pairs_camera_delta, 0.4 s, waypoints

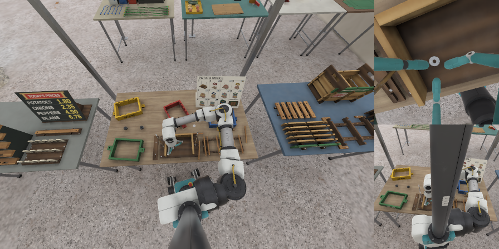R -118 189 1037, -1 43 90, 69 66 -31, 31, tips 0 -22 168, 19 11 168, -19 11 168. Base. Camera 1052, 0 -44 -90

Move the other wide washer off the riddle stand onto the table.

position x=-6 y=+20 z=+42 rotation rx=+1.1 ry=+4.1 rz=+9.2 grip=+1 thumb thumb_x=+0 thumb_y=+0 thumb_z=+0 index index_x=+0 index_y=+0 index_z=+0 middle middle_x=+0 middle_y=+0 middle_z=+0 | base forward=+0 left=+0 turn_left=+0.0
